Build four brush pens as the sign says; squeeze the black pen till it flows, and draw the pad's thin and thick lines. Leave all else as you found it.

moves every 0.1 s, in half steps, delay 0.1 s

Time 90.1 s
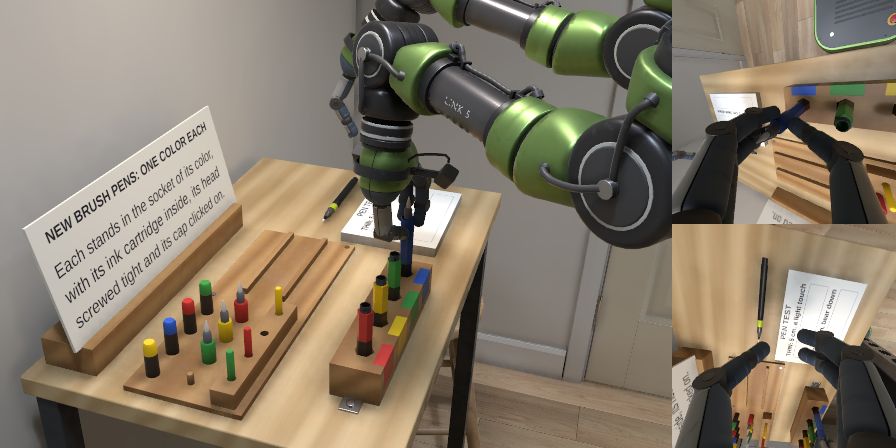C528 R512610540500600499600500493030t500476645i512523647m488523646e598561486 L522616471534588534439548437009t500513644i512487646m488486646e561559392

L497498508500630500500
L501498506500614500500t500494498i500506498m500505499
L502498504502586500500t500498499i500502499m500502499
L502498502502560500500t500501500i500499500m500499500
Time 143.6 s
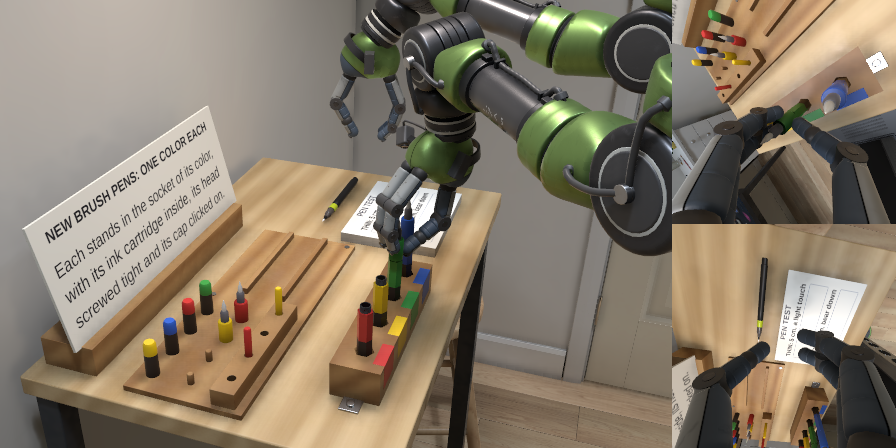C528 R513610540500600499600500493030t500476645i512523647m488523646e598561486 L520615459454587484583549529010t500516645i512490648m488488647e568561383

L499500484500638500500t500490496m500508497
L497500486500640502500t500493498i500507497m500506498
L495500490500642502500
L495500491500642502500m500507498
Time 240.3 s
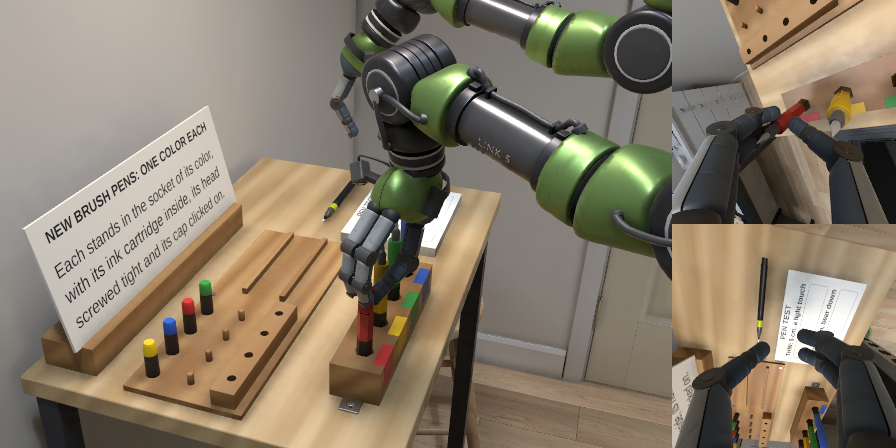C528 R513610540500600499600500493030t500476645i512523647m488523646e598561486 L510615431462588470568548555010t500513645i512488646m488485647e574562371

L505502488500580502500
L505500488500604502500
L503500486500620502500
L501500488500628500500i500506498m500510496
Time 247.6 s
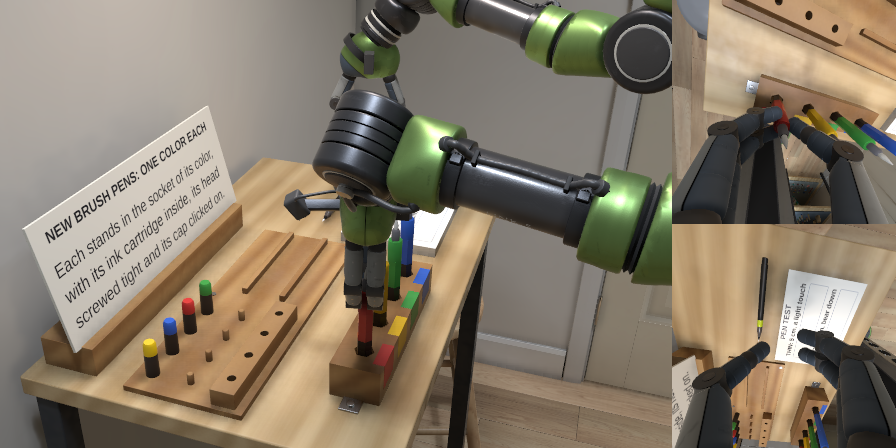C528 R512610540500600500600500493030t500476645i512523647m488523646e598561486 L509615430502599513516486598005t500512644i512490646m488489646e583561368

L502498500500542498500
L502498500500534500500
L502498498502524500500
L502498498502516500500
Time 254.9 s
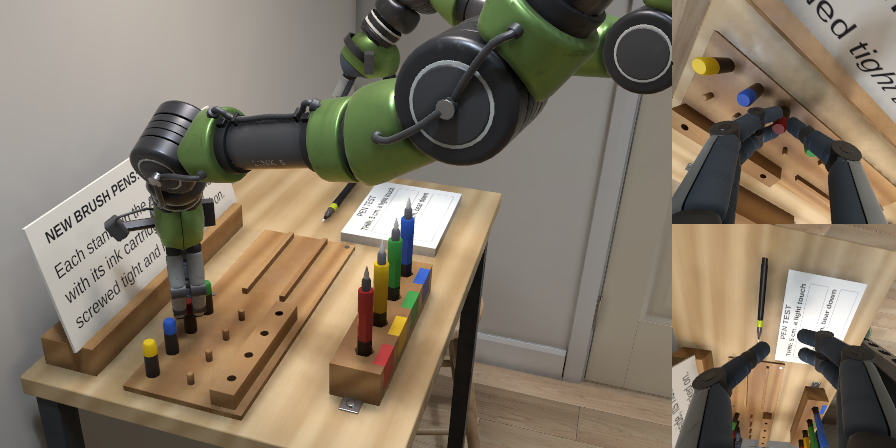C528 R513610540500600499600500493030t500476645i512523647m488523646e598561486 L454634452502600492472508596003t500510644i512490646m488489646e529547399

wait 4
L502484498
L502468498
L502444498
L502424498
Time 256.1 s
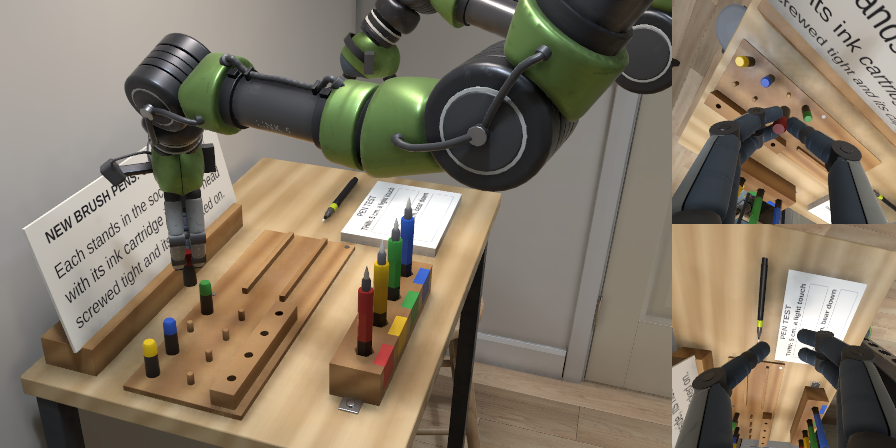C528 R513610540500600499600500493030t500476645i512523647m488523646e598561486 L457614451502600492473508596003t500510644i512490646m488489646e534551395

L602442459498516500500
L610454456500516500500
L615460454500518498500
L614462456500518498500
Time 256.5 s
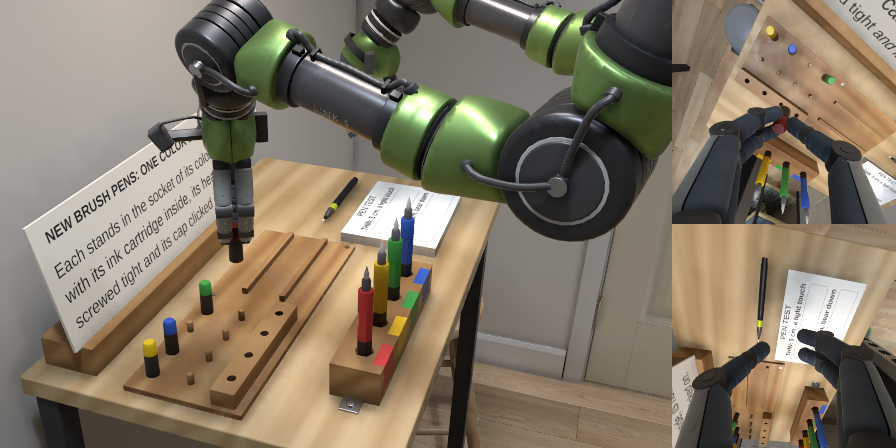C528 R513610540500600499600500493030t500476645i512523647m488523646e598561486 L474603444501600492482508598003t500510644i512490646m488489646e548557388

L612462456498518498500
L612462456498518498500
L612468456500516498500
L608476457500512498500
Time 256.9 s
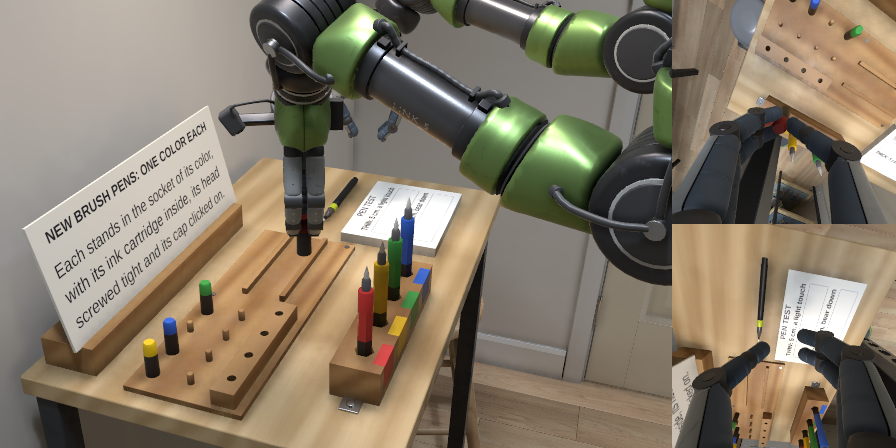C528 R512610540500600499600500493030t500476645i512523647m488523646e598561486 L497595435500600492494508599003t500510644i512490646m488489646e567562377

L587488466500508498500
L560496475
L531502487
hold
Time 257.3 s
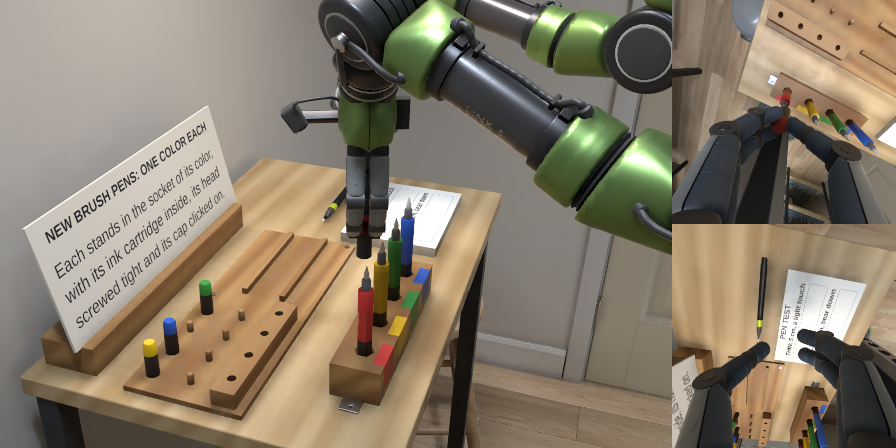C528 R513610540500600499600500493030t500476645i512523647m488523646e598561486 L509594431500600492498508600003t500510644i512490646m488489646e576562371

hold
hold
L502498498
hold
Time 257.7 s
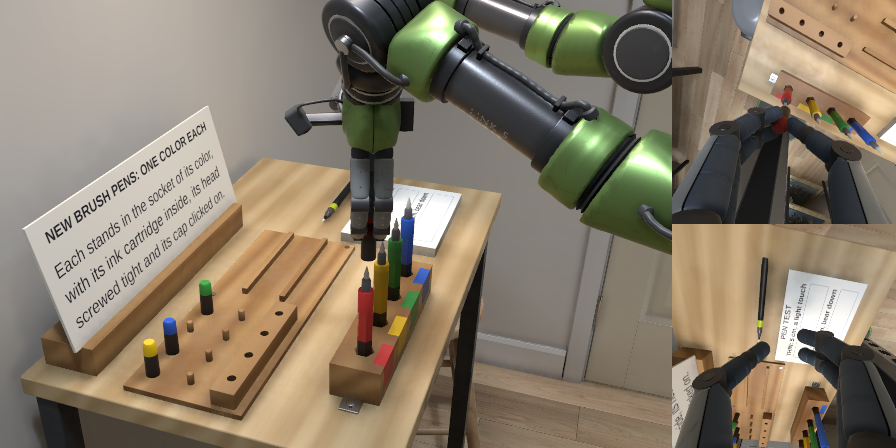C528 R512610540500600499600500493030t500476645i512523647m488523646e598561486 L509594431500600492498508600003t500510644i512490646m488489646e577562370

hold
Lt500484492i500517492m500517492
hold
hold
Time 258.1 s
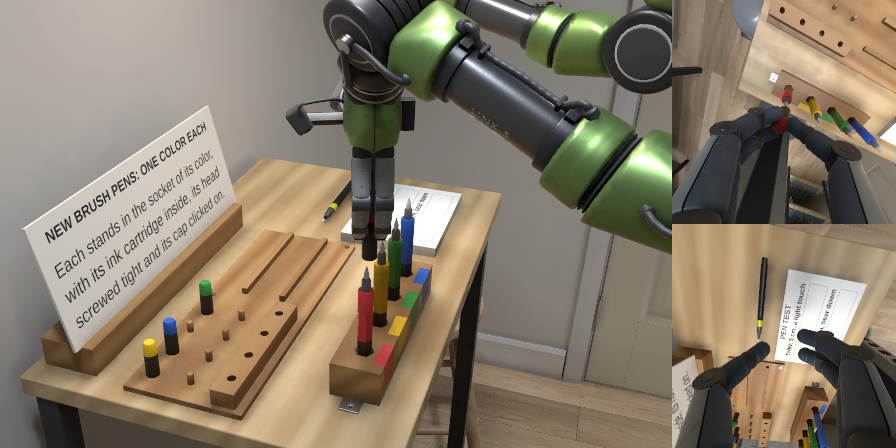C528 R513610540500600499600500493030t500476645i512523647m488523646e598561486 L509594430501600492498508600003t500510644i512490646m488489646e577562370

L502508500496500502500t500483492m500518492
L502516502492500503500t500482491i500518491
L502526502490502503500
L500532502
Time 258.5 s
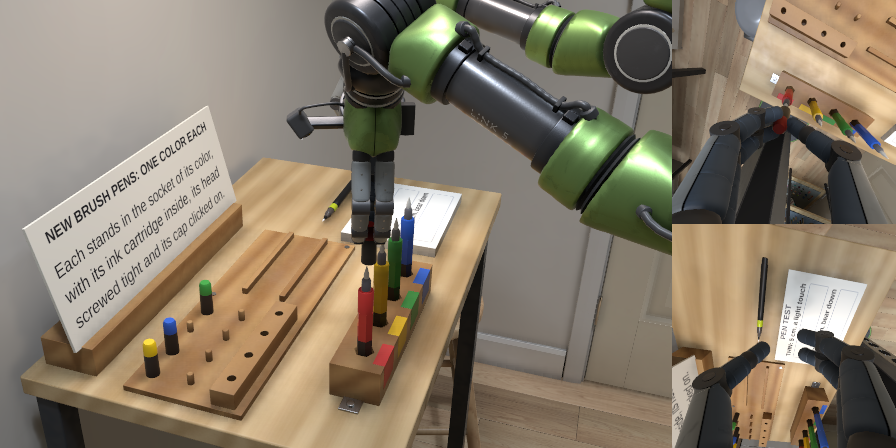C528 R512610540500600500600500493030t500476645i512523647m488523646e598561486 L509597431499599488498512599003t500510644i512490646m488489646e577562370

L500536500496500502500
L502536498
L502532498
L502526498
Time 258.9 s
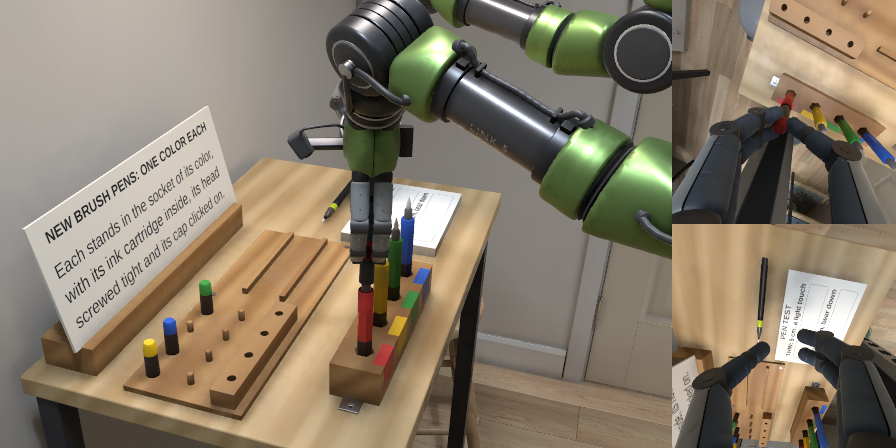C528 R512610540500600499600500493030t500476645i512523647m488523646e598561486 L509603431499599485498514599003t500510644i512490646m488489646e577562370

L502522498
L502520498
L502524496
L502528496
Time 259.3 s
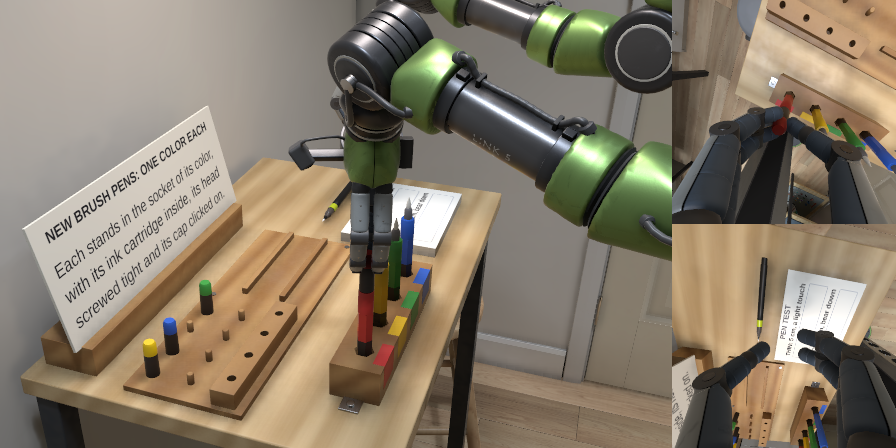C528 R513610540500600499600500493030t500476645i512523647m488523646e598561486 L509605431498599486498514599002t500510643i512490646m488489646e578562369

Lt500481490i500517493m500516493
hold
hold
L503508494t500491497i500509497m500509497
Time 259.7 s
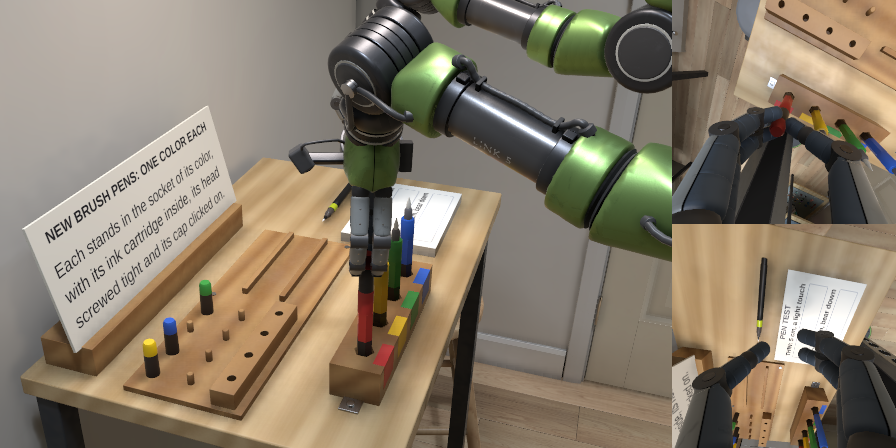C528 R513610540500600499600500493030t500476645i512523647m488523646e598561486 L509606431498599486497514599002t500508642i512490646m488489646e578562370

L505496494t500501501i500501500m500501500
L503494494t500502501i500499500m500499500
Lt500503500i500498500m500498500
Lt500503499i500497499m500497499
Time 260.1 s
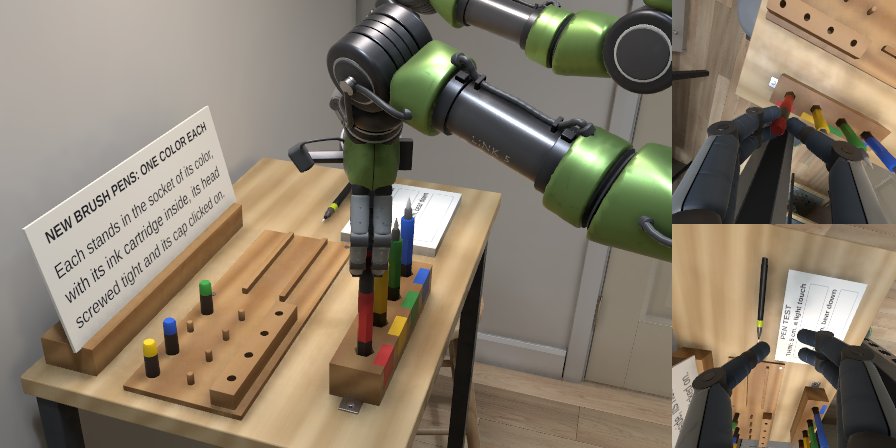C528 R512610540500600499600500493030t500476645i512523647m488523646e598561486 L509605431499599486498514599007t500511644i512488646m488487646e578562369

L504498498t500508500i500492499m500493500
Lt500508501i500491500m500491500
Lt500507502i500491500m500491501
Li500496501m500496501
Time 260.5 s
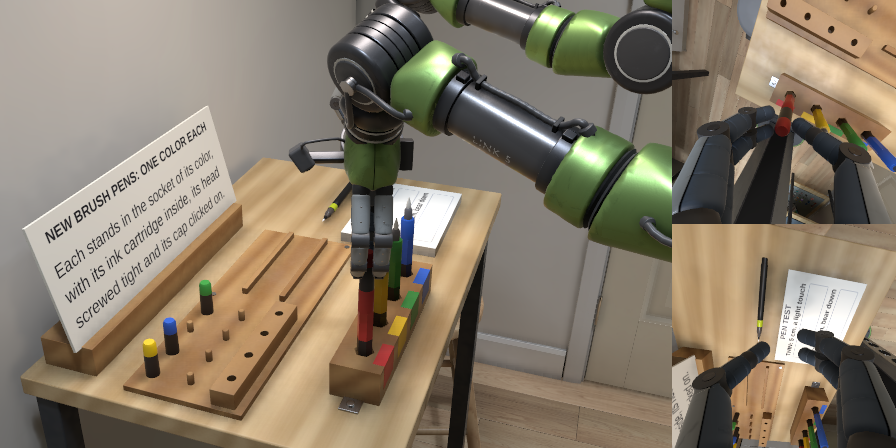C528 R513610540500600500600500493030t500476645i512523647m488523646e598561486 L509605431499599486498514599023t500519644i512479646m488479646e578562369

Lt500502501i500500501m500500501
hold
L500494498t500501500
L502480498
L494462499i500501500m500501500
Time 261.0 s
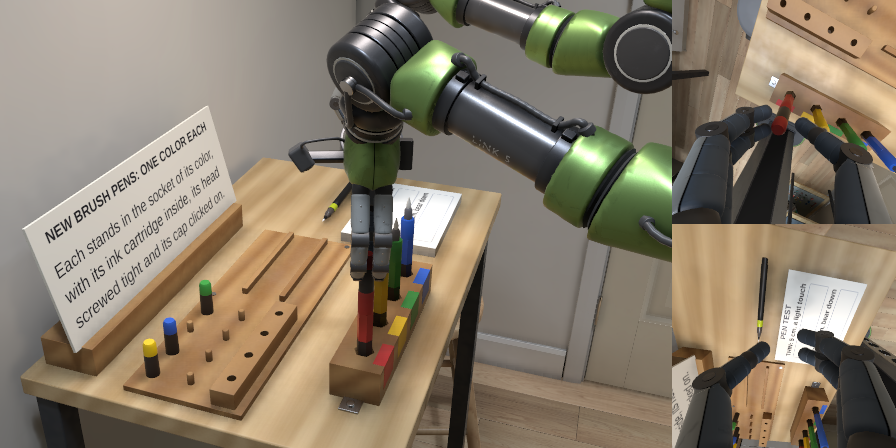C528 R512610540500600499600500493030t500476645i512523647m488523646e598561486 L509605431499599486498514599025t500521645i512479647m488479647e578562369

L476452498502498498500
L450458498502494498500
L420494499502490498500
L398532499502488498500
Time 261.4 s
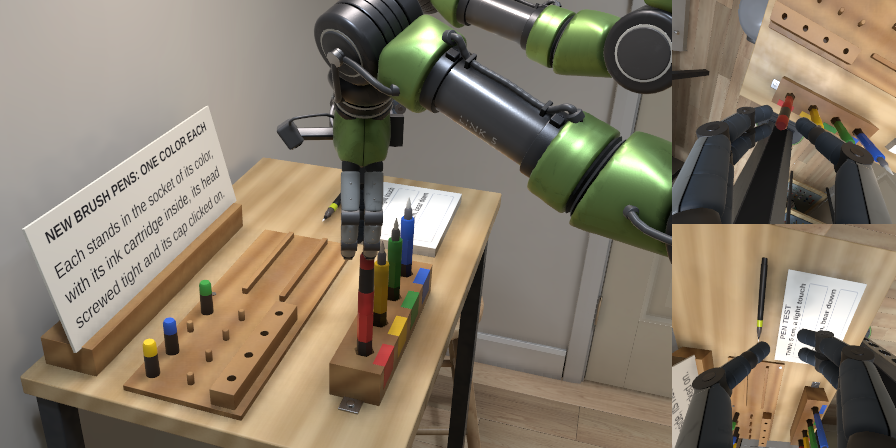C528 R513610540500600500600500493030t500476645i512523647m488523646e598561486 L505598431499599487496513599025t500522645i512480647m488479647e574562372

L388554498502486500500
L386560498502486500500
L386560498504486502500
L386560498504486502500
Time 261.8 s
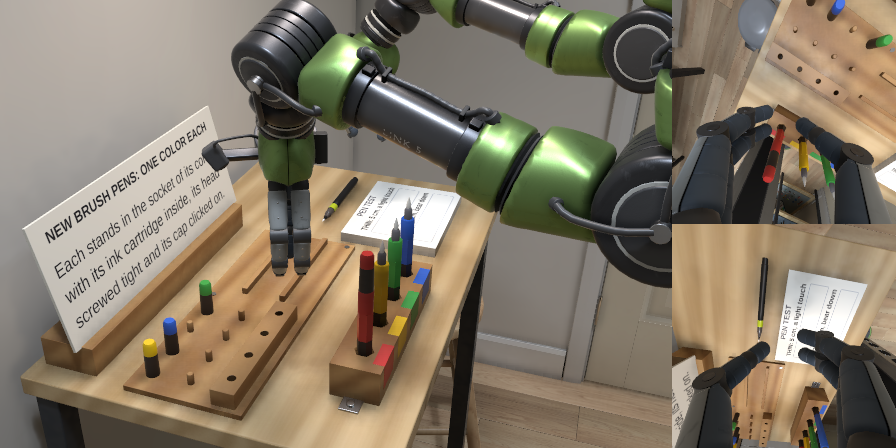C528 R512610540500600500600500493030t500476645i512523647m488523646e598561486 L483607431502599488487512598025t500522645i512480647m488480647e558560381

L386560498504486502500
L386560498504486502500
L388558498504486502500
L398554497502488502500
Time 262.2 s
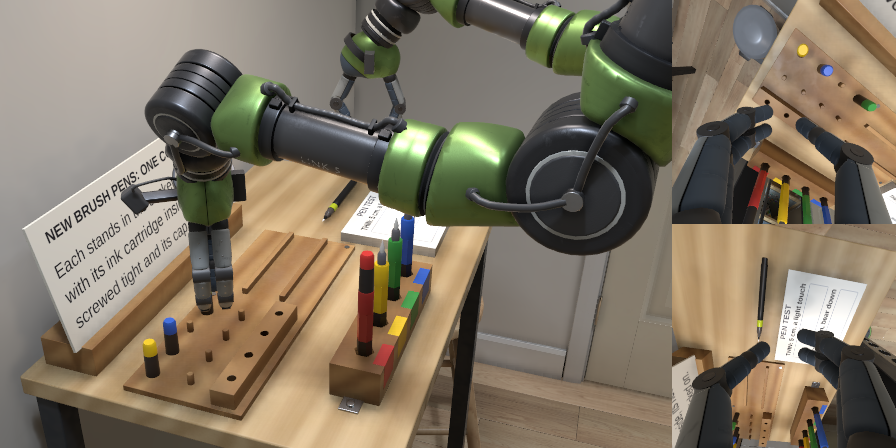C528 R513610540500600500600500493030t500476645i512523647m488523646e598561486 L462618431503600490479510597025t500522645i512480647m488480647e541556386

L420542497502490502500
L448528497502494502500
L476512498
L494502499
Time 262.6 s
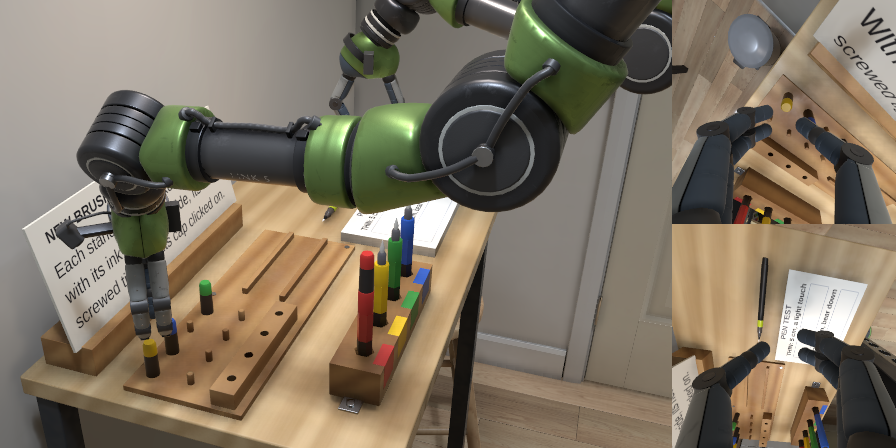C528 R512610540500600500600500493030t500476645i512523647m488523646e598561486 L448625430503600492473509596025t500522645i512480647m488480647e530550389

hold
hold
L502500500
hold
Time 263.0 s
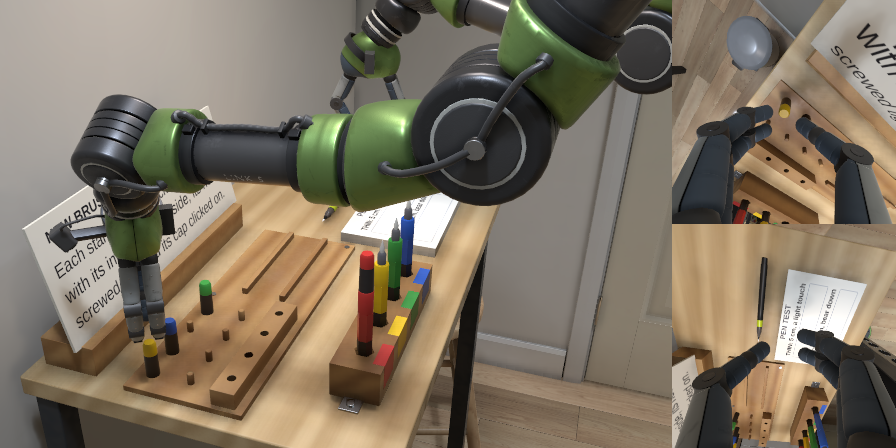C528 R513610540500600500600500493030t500476645i512523647m488523646e598561486 L447625430503600492473509596025t500522645i512480647m488480647e530550389

hold
hold
L502510498500498500500
L502522498
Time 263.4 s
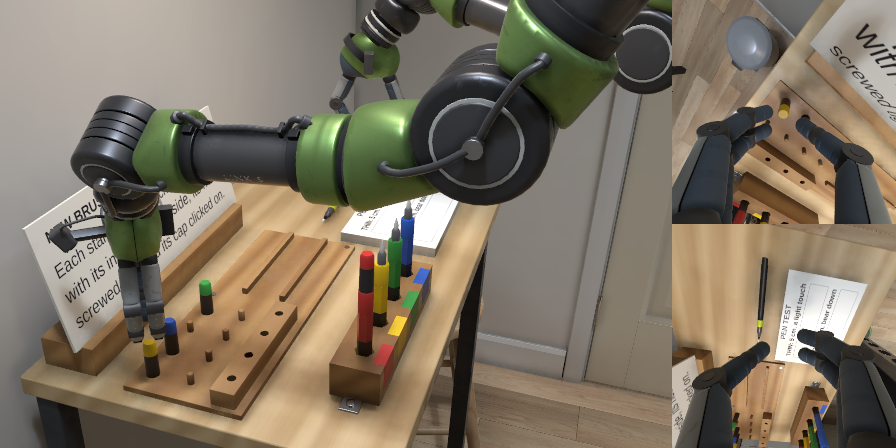C528 R512610540500600500600500493030t500476645i512523647m488523646e598561486 L447626431503600492473509596025t500522645i512480647m488480647e530550389

L500532498
L500536500
L500532500
L500522500
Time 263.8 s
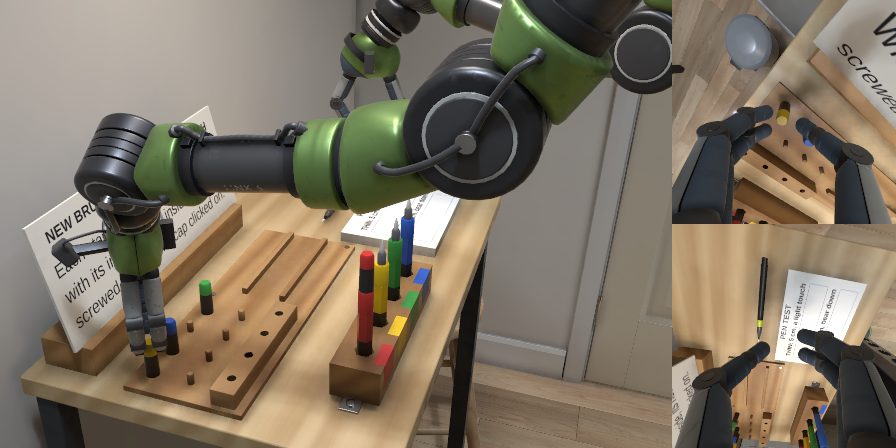C528 R513610540500600500600500493030t500476645i512523647m488523646e598561486 L447632431503600492472509596025t500522645i512480647m488480647e528549390

L502512498
hold
hold
Lt500497501i500505500m500505500
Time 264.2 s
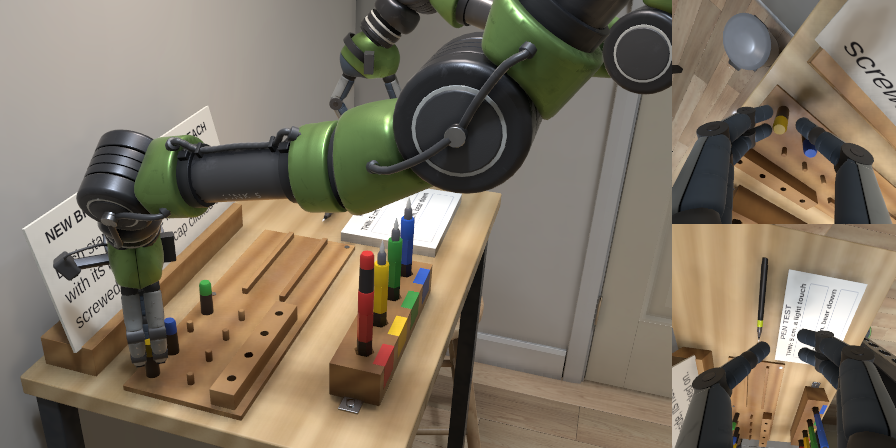C528 R512610540500600500600500493030t500476645i512523647m488523646e598561486 L447634431503600492472509596025t500522645i512480647m488480647e527548390

Lt500496501
Lt500496500i500506500m500506500
Lt500494500i500506500m500506500
Lt500494500i500506500m500506500
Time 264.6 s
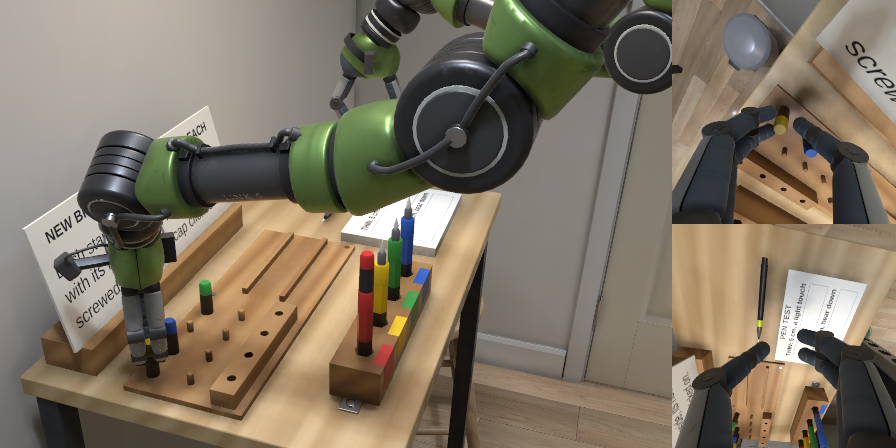C528 R512610540500600499600500493030t500476645i512523647m488523646e598561486 L447634431503600492472509596015t500518646i512485647m488485647e527548390

Lt500495500i500506500m500506500
Lt500499500i500506500m500501500
Lt500495498i500504498m500504498
Lt500487494i500508495m500510495
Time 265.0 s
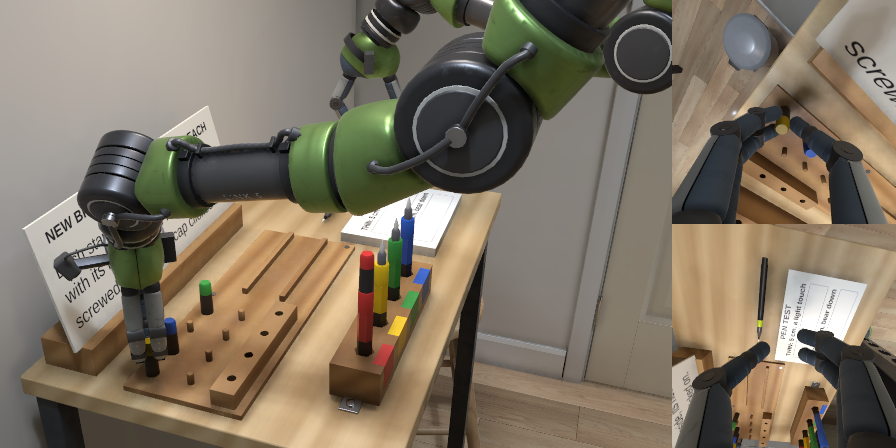C528 R512610540500600500600500493030t500476645i512523647m488523646e598561486 L447634431503600492472509596008t500515646i512490648m488488648e527548390

Lt500483492i500510494m500513494
hold
Li500510496
Lm500513495
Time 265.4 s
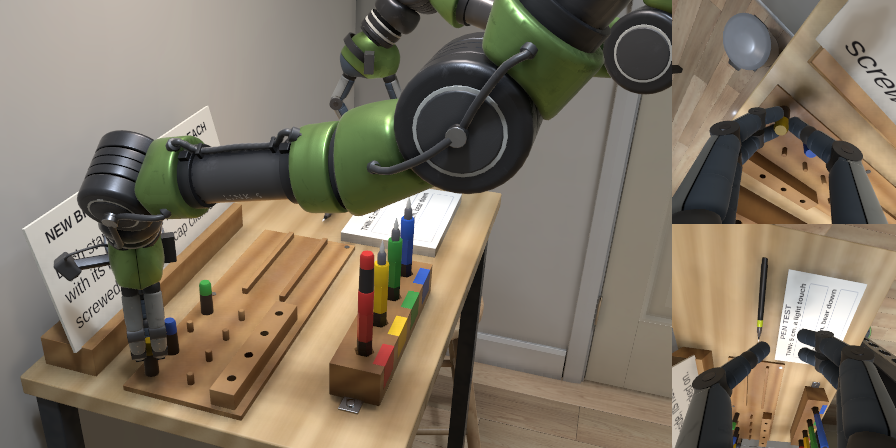C528 R512610540500600499600500493030t500476645i512523647m488523646e598561486 L447634431503600492472509596004t500512645i512491646m488489646e527548390

Li500511496
Lm500513494
Lt500485493i500512495m500514494
hold
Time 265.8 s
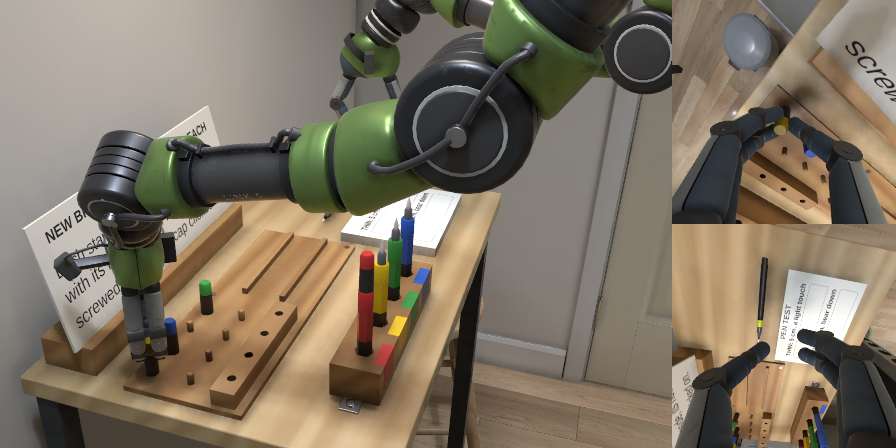C528 R512610540500600500600500493030t500476645i512523647m488523646e598561486 L447634431503600492472509596004t500512645i512491646m488489647e527548390

Lt500484493
Lm500515494
Li500513494m500515493
Lt500483492m500516493
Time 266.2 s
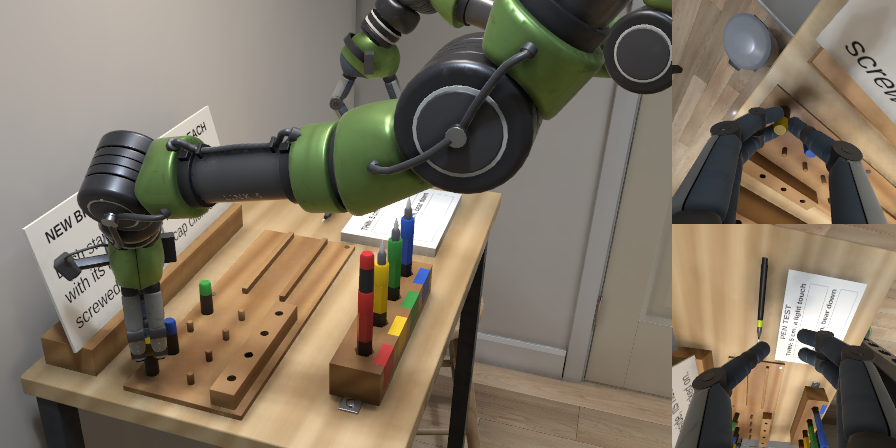C528 R512610540500600500600500493030t500476645i512523647m488523646e598561486 L447634431503600492472509596004t500511644i512491646m488490647e527548390

Li500514494
L502496498
L502484498t500482491i500514493m500516492
L502470498m500517492
L502448500i500515493
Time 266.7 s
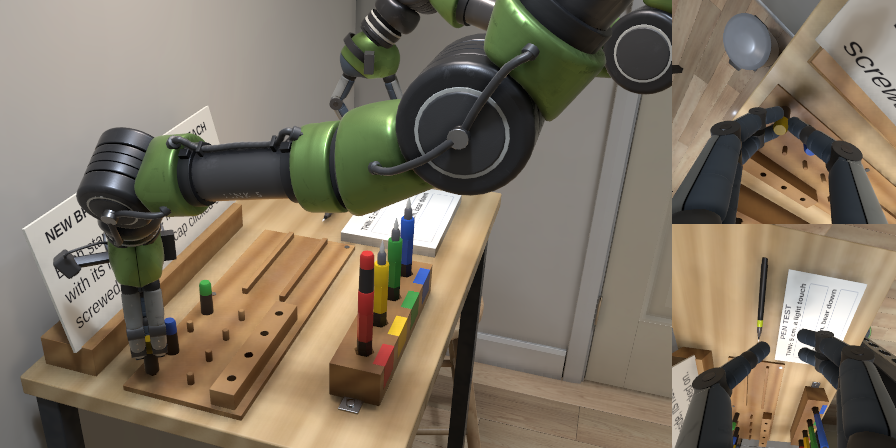C528 R512610540500600499600500493030t500476645i512523647m488523646e598561486 L447632431503600492472509596003t500511644i512491646m488490646e528549389

L504428500
L508406501
L520396502500502500500
L547404508498506500500
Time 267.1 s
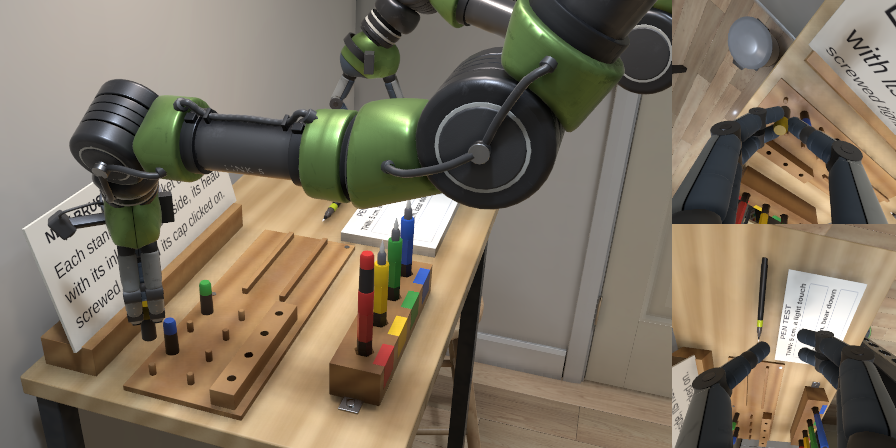C528 R512610540500600499600500493030t500476645i512523647m488523646e598561486 L448617431502600492472508596003t500511644i512491646m488490646e533552388

L579424515498510500500
L605446519500512500500
L614458522500514498500
L618466523500514498500
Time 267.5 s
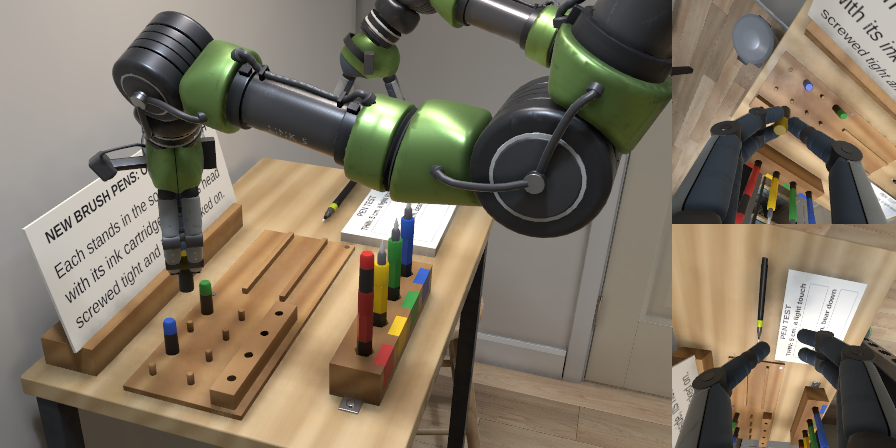C528 R513610540500600499600500493030t500476645i512523647m488523646e598561486 L464605434501600492479509597003t500511644i512491646m488490646e546557386

L618466523500516498500
L618468523500516498500
L616468522500514498500
L616468522500514498500
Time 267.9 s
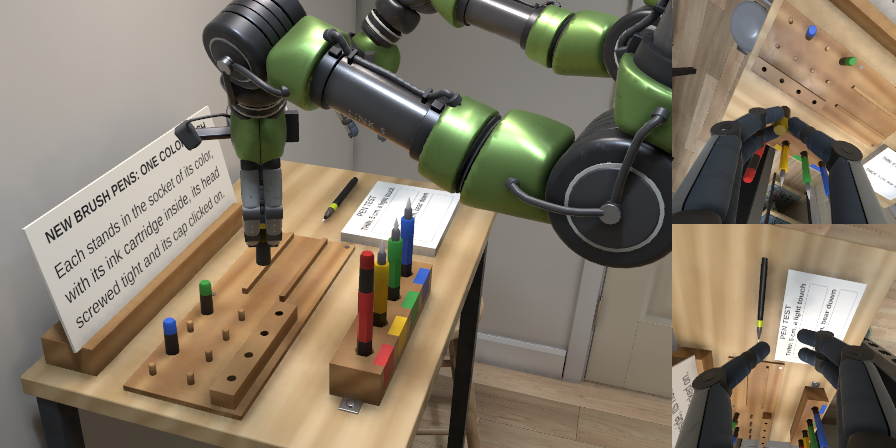C528 R513610540500600499600500493030t500476645i512523647m488523646e598561486 L485599439501600491488509599003t500511644i512491646m488490646e559561382

L616468522500514498500
L614472522500512498500
L609480520500510498500
L587490516
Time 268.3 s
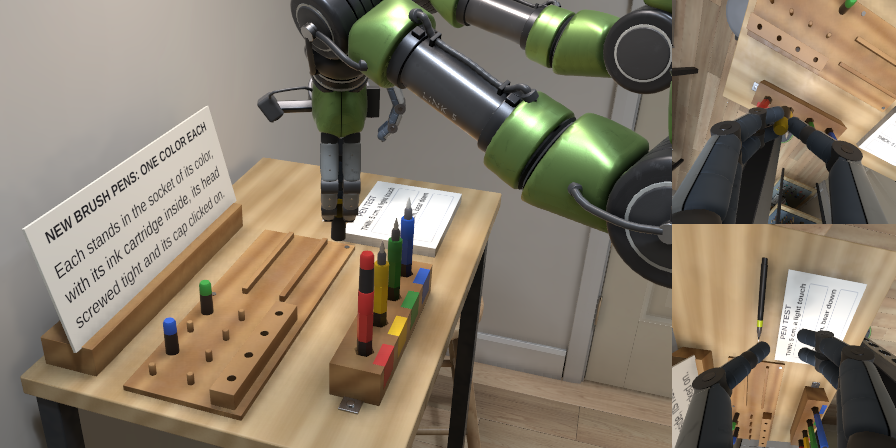C528 R513610540500600499600500493030t500476645i512523647m488523646e598561486 L504595443500600491496509600003t500511644i512491646m488490646e567562378

L561498512
L532500505
hold
hold
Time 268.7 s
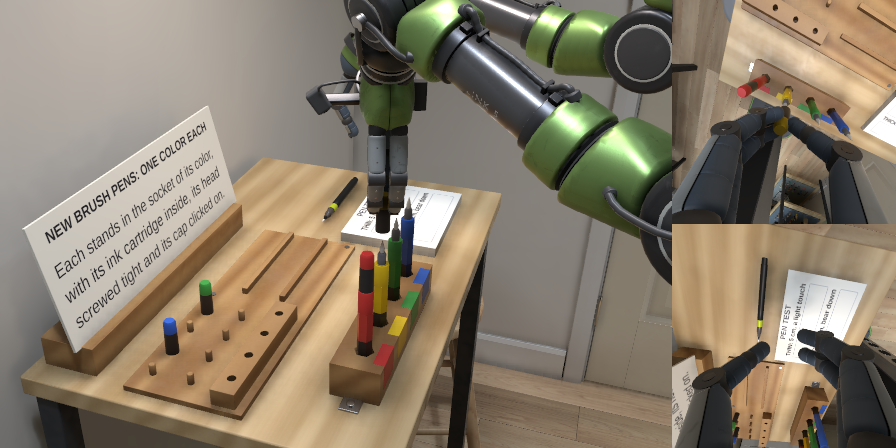C528 R513610540500600499600500493030t500476645i512523647m488523646e598561486 L514594445501600491497509600003t500511644i512491646m488490646e572562374

hold
L502500498
hold
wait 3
L500510498498502500500t500481491i500516493m500519491
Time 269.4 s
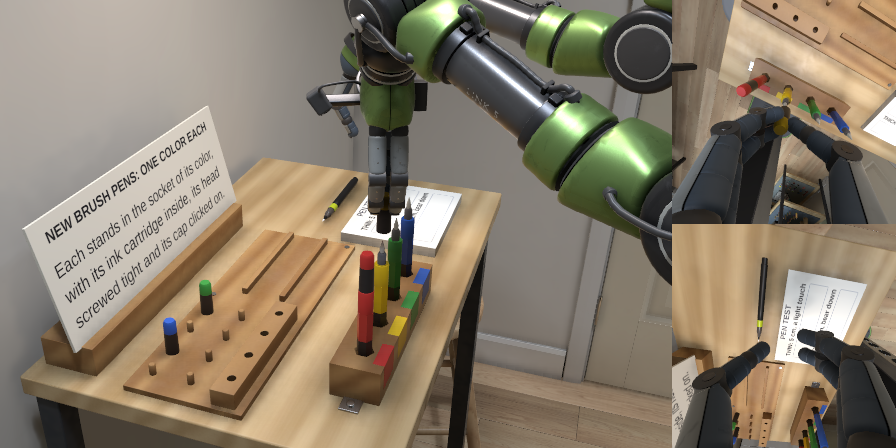C528 R513610540500600499600500493030t500476645i512523647m488523646e598561486 L514594445501600491497509600003t500511644i512491646m488490646e572562374

L500520498496502500500
L502530498496502500500i500516492
L502534498
L502536496
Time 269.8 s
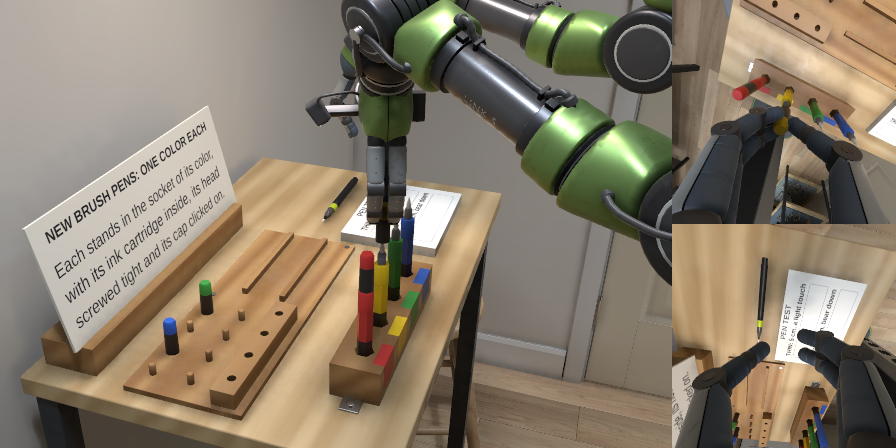C528 R512610540500600499600500493030t500476645i512523647m488523646e598561486 L514599445501599489499511599003t500511644i512491646m488490646e572562374

L502536496
L502530498
L502524498
L500520498
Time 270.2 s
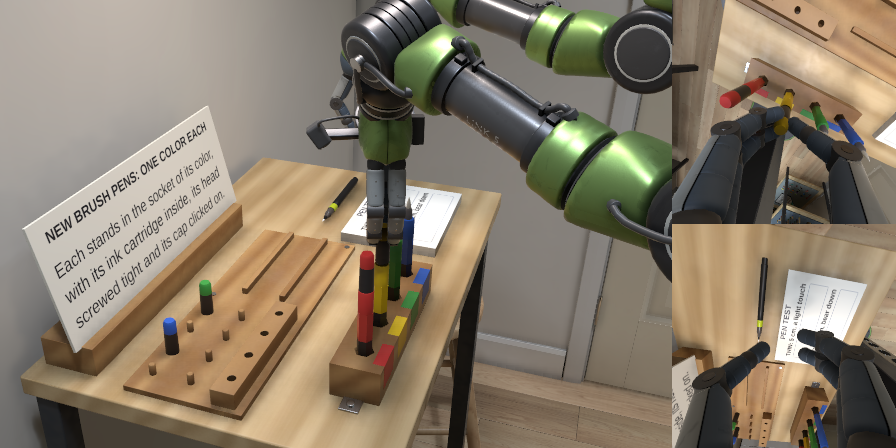C528 R513610540500600499600500493030t500476645i512523647m488523646e598561486 L514605445501599489499511599003t500511644i512492646m488490646e573562373

L502520498
L502524498
L502526496
Lt500480490m500516493
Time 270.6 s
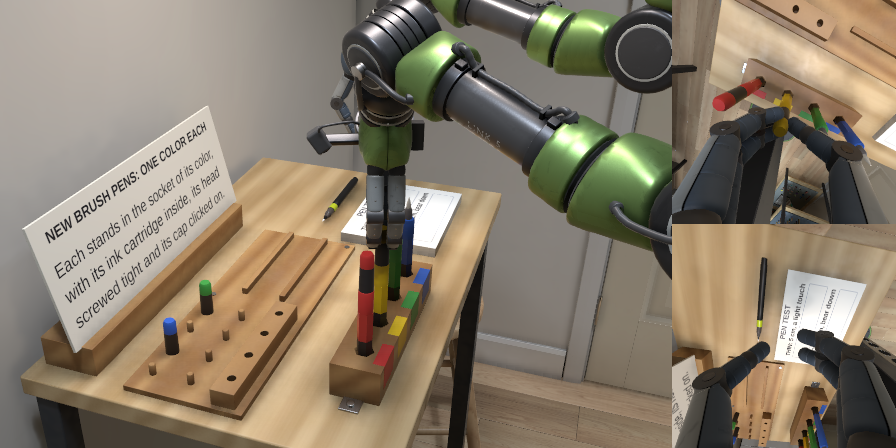C528 R513610540500600500600500493030t500476645i512523647m488523646e598561486 L514606445501599490498510599002t500511644i512491645m488491646e573562373

L503522494
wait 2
L503520494
L503518494t500485493i500513495m500513495
L503506494t500495498i500505498m500505498
L503496494t500501500i500499500m500499500
